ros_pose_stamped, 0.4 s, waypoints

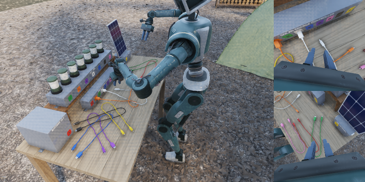R 416 -310 227, 20 43 -88, 91 -42 0, 26. L 476 209 91, 30 -22 -93, -61 -79 -1, 30. Base. Camera -7 1156 813, 27 -75 -61, -95 -30 -5
right_pose: {position: {x: 0.4158, y: -0.3097, z: 0.2269}, orientation: {x: -0.817, y: -0.521, z: -0.208, w: 0.132}}
right_gripper: {position: 0.0256}
left_pose: {position: {x: 0.4758, y: 0.2088, z: 0.0910}, orientation: {x: 0.929, y: -0.315, z: 0.183, w: 0.059}}
left_gripper: {position: 0.0298}
base: {forward: 0.0000, left: 0.0000, turn_left: 0.000}

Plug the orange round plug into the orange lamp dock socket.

left_pose: {position: {x: 0.4256, y: 0.1041, z: 0.0895}, orientation: {x: 0.816, y: -0.546, z: 0.160, w: 0.106}}
base: {forward: -0.0002, left: 0.0000, turn_left: 0.000}
